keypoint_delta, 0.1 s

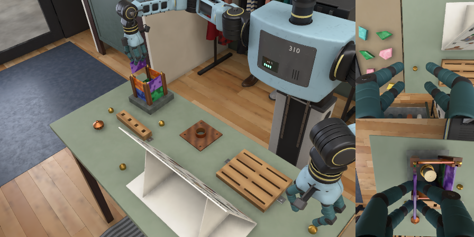R -241 691 1147, 0 100 0, 71 0 -70, 0, tips 19 -7 130, 19 8 131, -19 7 131, -19 -8 131. L 240 644 370, 0 100 0, -67 0 74, 34, tips 19 25 131, 19 -25 131, -19 -25 131, -19 25 131. Base. Camera 895, -6 67 74, 100 10 0

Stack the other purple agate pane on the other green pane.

R502507500499500500500500500t500516491i500477486m500475485r500524485 L500500500500500500500500500t500500500i500500500m500500500r500501500 B500500500
